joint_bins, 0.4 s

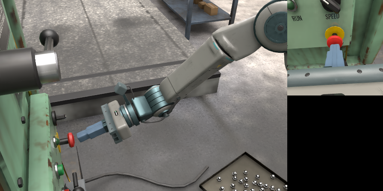R joints 60 40 15 104 111 45 30, 611 -374 1083, 95 2 -30, 2 -100 0, 0. Torso joints 588. Camera 615 195 1621, -23 -77 -60, -96 29 0

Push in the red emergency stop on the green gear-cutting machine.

123 133 129 119 129 123 130 1 128
